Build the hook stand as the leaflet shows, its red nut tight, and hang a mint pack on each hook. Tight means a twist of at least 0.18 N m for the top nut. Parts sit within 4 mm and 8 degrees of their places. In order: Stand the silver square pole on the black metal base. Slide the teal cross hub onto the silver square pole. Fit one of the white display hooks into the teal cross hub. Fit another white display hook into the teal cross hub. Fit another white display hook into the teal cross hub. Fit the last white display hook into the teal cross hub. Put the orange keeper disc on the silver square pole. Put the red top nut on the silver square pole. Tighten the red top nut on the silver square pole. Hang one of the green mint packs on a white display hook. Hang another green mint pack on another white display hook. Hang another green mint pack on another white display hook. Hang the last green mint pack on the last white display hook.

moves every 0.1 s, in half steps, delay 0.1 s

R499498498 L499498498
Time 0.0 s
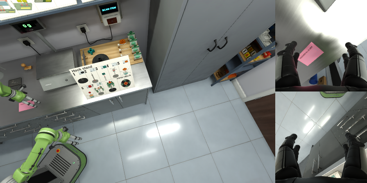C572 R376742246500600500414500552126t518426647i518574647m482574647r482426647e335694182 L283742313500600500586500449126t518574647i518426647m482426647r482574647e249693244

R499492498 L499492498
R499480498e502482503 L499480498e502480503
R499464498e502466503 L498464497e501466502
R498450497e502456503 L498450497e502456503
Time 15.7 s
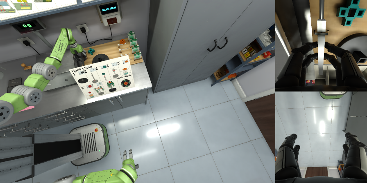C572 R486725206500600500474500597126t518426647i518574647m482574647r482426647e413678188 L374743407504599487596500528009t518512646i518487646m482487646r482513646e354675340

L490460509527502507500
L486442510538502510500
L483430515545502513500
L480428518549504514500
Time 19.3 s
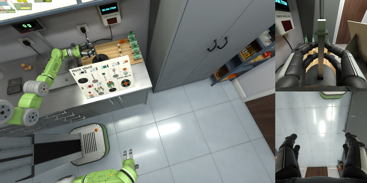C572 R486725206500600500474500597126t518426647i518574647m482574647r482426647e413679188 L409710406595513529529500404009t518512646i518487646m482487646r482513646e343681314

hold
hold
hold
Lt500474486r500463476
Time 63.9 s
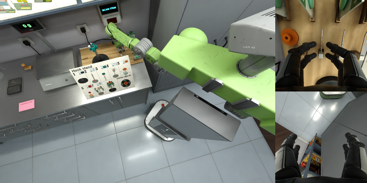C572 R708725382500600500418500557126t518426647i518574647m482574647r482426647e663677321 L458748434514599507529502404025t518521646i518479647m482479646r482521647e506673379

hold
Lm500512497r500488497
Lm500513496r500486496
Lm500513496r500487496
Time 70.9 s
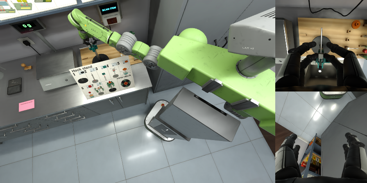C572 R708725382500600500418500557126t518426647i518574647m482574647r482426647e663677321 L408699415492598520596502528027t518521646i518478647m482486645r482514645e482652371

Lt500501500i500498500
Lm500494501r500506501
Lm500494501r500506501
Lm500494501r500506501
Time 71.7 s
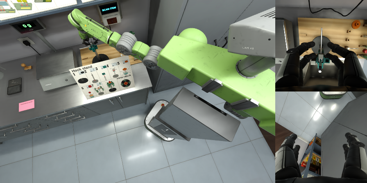C572 R708725382500600500418500557126t518426647i518574647m482574647r482426647e663677321 L408699416492598520596502528032t518524646i518476647m482477646r482523646e482652371

L521452507498510504500t500492498i500514496m500512497r500488497
L544456515496520505500t500499500i500502500m500501500r500499500
L569478512491534505500t500494499i500508498m500508498r500492498
L589502503488546508500t500503501i500494502m500495502r500506502
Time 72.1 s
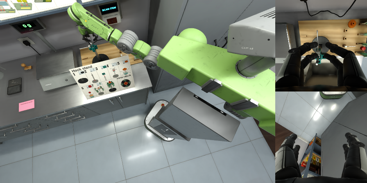C572 R708725382500600500418500558126t518426647i518574647m482574647r482426647e663677321 L411691417491598520597504523019t518518645i518483645m482483645r482516645e485649372

L592526491488552508500
L585544482487554505500i500494502r500506502
L578558478485554504500t500502501
L573566480485554504500
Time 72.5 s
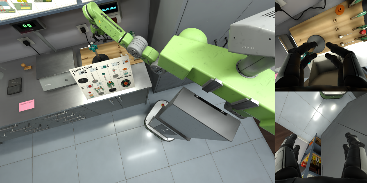C572 R708725382500600500418500557126t518426647i518574647m482574647r482426647e663677321 L429693417490598515599511489023t518520646i518480646m482481646r482520646e499661371

L568572485486554502500
L565578488486554502500
L560582494487556500500
L555584501487556500500
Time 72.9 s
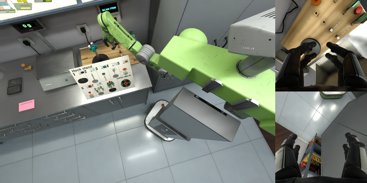C572 R708725382500600500418500557126t518426647i518574647m482574647r482426647e663677321 L445708414491599509585512449026t518521647i518479646m482480646r482521647e511676368

L548586506487554500500
L545586512487552500500
L540584518487552499500
L532582521489548499500
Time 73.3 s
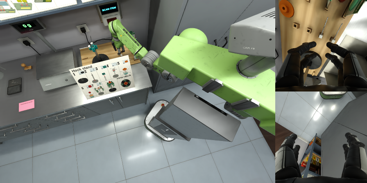C572 R708725382500600500418500557126t518426647i518574647m482574647r482426647e663677321 L457729415492600501553506415026t518521647i518479646m482480646r482521647e519689367

L520568518493536501500
L510554511496522500500
L503542503498510499500
L499530497
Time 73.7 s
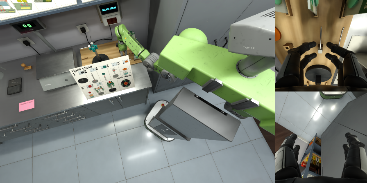C572 R708725382500600500418500557126t518426647i518574647m482574647r482426647e663677321 L462745420492600497528499404026t518521647i518479646m482480646r482521647e522696369

L500516496
hold
hold
hold
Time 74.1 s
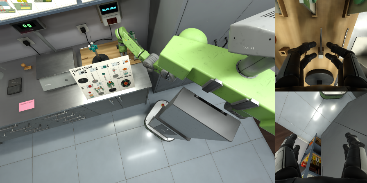C572 R708725382500600500418500558126t518426647i518574647m482574647r482426647e663677321 L462749420492600497526499404026t518521647i518479646m482480646r482521647e522698369

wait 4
Lm500512497r500488497
Lm500513496r500487496
Lm500513496r500487496
Lm500512496r500488496
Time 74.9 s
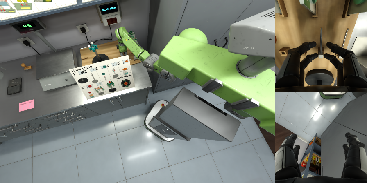C572 R708725382500600500418500557126t518426647i518574647m482574647r482426647e663677321 L462749420492600497526499404026t518521647i518479646m482487645r482514645e522698368

Lm500513495r500487495
hold
hold
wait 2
L501486498e499482502
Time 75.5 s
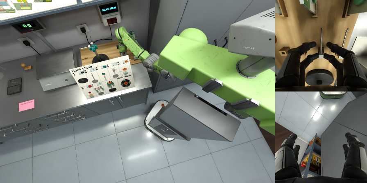C572 R708725382500600500418500557126t518426647i518574647m482574647r482426647e663677321 L462749420492600497526499404026t518521647i518479646m482488645r482513645e522698368

L501472498e499480502
L501468498
L502468496
L501466498
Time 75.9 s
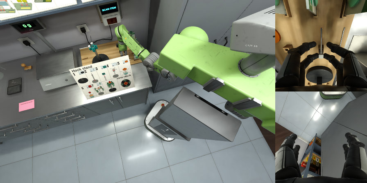C572 R708726382500600500418500557126t518426647i518574647m482574647r482426647e663676321 L462745420492600497526499404026t518521647i518479646m482488645r482513645e522695369

L503470499
L503480499
hold
hold
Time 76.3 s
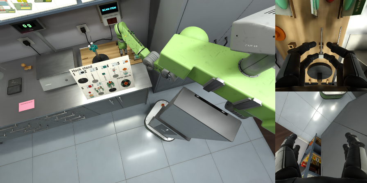C572 R708725382500600500418500557126t518426647i518574647m482574647r482426647e663676321 L462739420492600497526499404026t518521647i518479646m482488645r482513645e521692369

L492478490498512499500
L481456483499526497500
L472434479499540497500
L465420475497550497500
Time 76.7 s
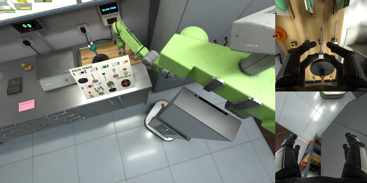C572 R708725382500600500418500557126t518426647i518574647m482574647r482426647e663676321 L460733418493600497513498401026t518521647i518479646m482488645r482513645e520690369

L460412473497554497500
L456412471497554497500
L454414470497554497500
L451414469497556497500
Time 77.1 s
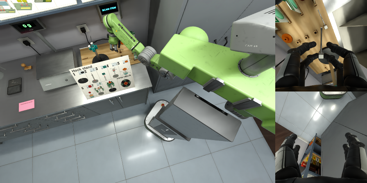C572 R708725382500600500418500557126t518426647i518574647m482574647r482426647e663676321 L451714413494600498472497404026t518521647i518479646m482488645r482513645e513680370

L447416467497556497500
L445420466497554497500
L439426465499554497500
L433432465499556497500
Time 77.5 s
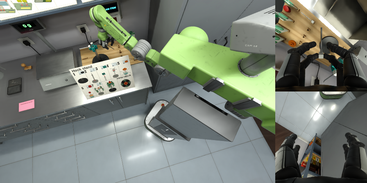C572 R708725382500600500418500557126t518426647i518574647m482574647r482426647e663676321 L440699407496600498439496421026t518521647i518479646m482488645r482513645e503665370

L424444465499556497500
L418462467501554498500
L420490472500552500500
L429516478500546500500
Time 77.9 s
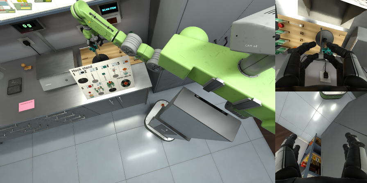C572 R708725382500600500418500557126t518426647i518574647m482574647r482426647e663676321 L422687399499600499410499457026t518521647i518479646m482488645r482513645e489652369

L454530486502528501500
L481532494503512503500
L497520497
Le512468497
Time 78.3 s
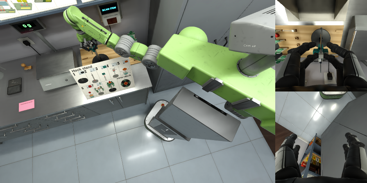C572 R708725382500600500418500557126t518426647i518574647m482574647r482426647e663676321 L413693397500600500403500475026t518521647i518479646m482488645r482513645e480655369

L503498497499500502500
hold
hold
L502506496
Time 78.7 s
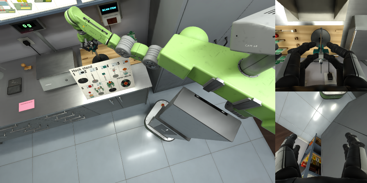C572 R708725382500600500418500558126t518426647i518574647m482574647r482426647e663676321 L413693397499600499403499476026t518521647i518479646m482488645r482513645e480657369

L503510497499500502500
L503514497
Re500502500 L503518497e503506499
L502524496e502506501
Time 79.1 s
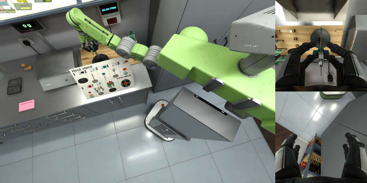C572 R708725382500600500418500557126t518426647i518574647m482574647r482426647e663676321 L413695398498600499403498476026t518521647i518479646m482488645r482513645e481659369

L502526496e502510501
L502518496
hold
hold
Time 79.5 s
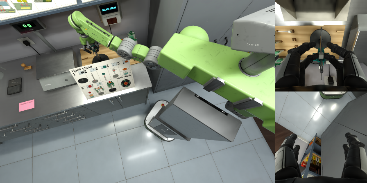C572 R708725382500600500418500557126t518426647i518574647m482574647r482426647e663676321 L413700397498600499403498475026t518521647i518479646m482488645r482513645e482660369

hold
Lm500509496r500491496
Lm500503499r500497499
Lt500501500m500499500r500501500
Lt500502500i500498500m500499500r500501500
Lt500503500i500497500m500498500r500502500
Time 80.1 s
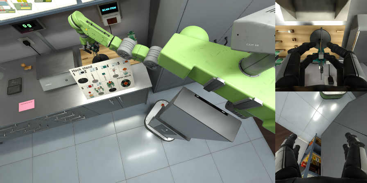C572 R708725382500600500418500557126t518426647i518574647m482574647r482426647e663676321 L413700398498600499403498475027t518522647i518479646m482487645r482514645e482661369

Lt500503500i500496500m500498500r500502500
Li500498500m500497500r500502500
Lt500501500m500498500r500502500
Lt500499500m500494501r500505501
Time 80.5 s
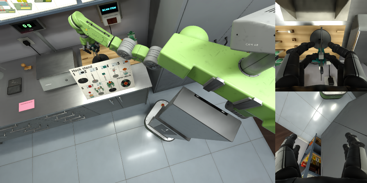C572 R708725382500600500418500557126t518426647i518574647m482574647r482426647e663676321 L413700398498600499403498476033t518525647i518476647m482484645r482516645e482661369

Lm500494501r500506501
Lm500494501r500506501
Lm500496501r500504501
hold
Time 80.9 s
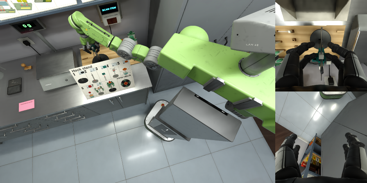C572 R708725382500600500418500558126t518426647i518574647m482574647r482426647e663676321 L413700398498600499403498476032t518524647i518476647m482478646r482522646e482661369

hold
L500478496t500498500i500501500m500501500r500499500
L506458496500496500500t500494498i500508498m500507498r500492498
L531450494500480500500t500498500i500502500m500501500r500498500
L562460493499462502500t500496499i500506499m500505499r500495499
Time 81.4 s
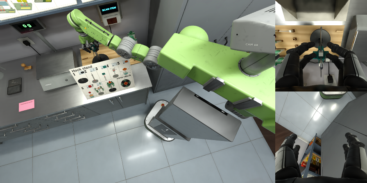C572 R708725382500600500418500557126t518426647i518574647m482574647r482426647e663676321 L414696398498600499403498474028t518522646i518477646m482478646r482522646e482658369

L587486498500450504500t500492498i500511497m500511497r500489497
L602514503500444504500t500501501i500499501m500499501r500502501
L600538506501442503500t500503501
L593554509501440503500
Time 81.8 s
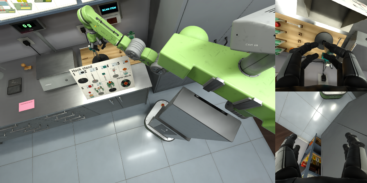C572 R708725382500600500418500558126t518426647i518574647m482574647r482426647e663676321 L427692397495600498415495448014t518516645i518485645m482486644r482514644e497660367

L583568511502440501500
L576576513502440501500i500499500
L569582512501440503500
L566586510502440505500
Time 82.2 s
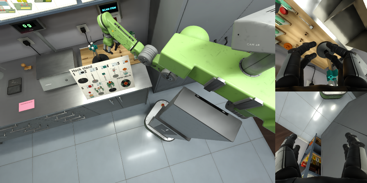C572 R708725382500600500418500557126t518426647i518574647m482574647r482426647e663676321 L449706401492600497451493413025t518521647i518479647m482480646r482521647e514671363

L561590510504440506500
L552592511504442506500
L542596510504442506500
L533596510506446505500
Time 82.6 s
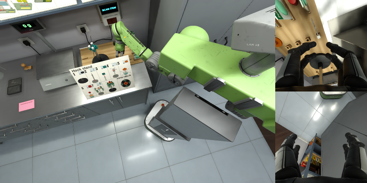C572 R708725382500600500418500557126t518426647i518574647m482574647r482426647e663676321 L462726404489599494495494400025t518521647i518479647m482479646r482521647e527682360

L519582506506460505500
L508564502503474503500
L502548496
L498536495502498501500
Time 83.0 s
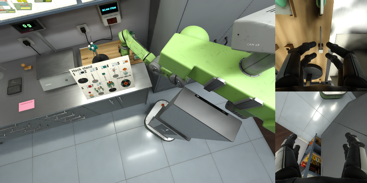C572 R708725382500600500418500557126t518426647i518574647m482574647r482426647e663676321 L467744406488599493527497404025t518521647i518479647m482479646r482521647e531689358

L497518497
L499504497
hold
hold
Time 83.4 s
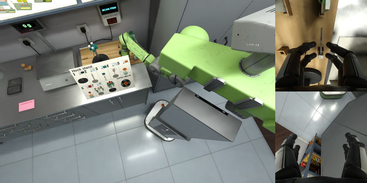C572 R708725382500600500418500557126t518426647i518574647m482574647r482426647e663676321 L466750405487599493528497404025t518521647i518479647m482479646r482521647e531691358

Lm500508500r500492500
Lm500513496r500487496
Lm500513496r500486496
Lm500513495r500486495
Lm500514494r500486494
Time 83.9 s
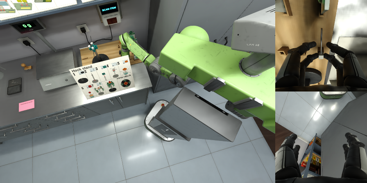C572 R708725382500600500418500557126t518426647i518574647m482574647r482426647e663676321 L466750405487599494528497404025t518521647i518479647m482487645r482513645e531691358

hold
hold
hold
hold
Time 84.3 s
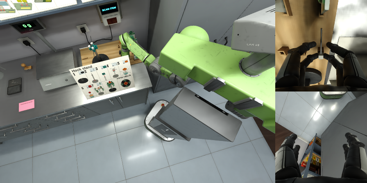C572 R708725382500600500418500557126t518426647i518574647m482574647r482426647e663676321 L466750405487599494528497404025t518521647i518479647m482487645r482512645e531691358

L501486498
L501472498
L502466496
L502466496
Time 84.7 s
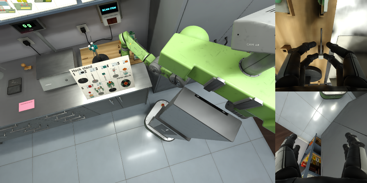C572 R708725382500600500418500557126t518426647i518574647m482574647r482426647e663676321 L466746405487599494528498404025t518521647i518479647m482487645r482512645e531690358

L503468499
L503472499
L503482499
hold
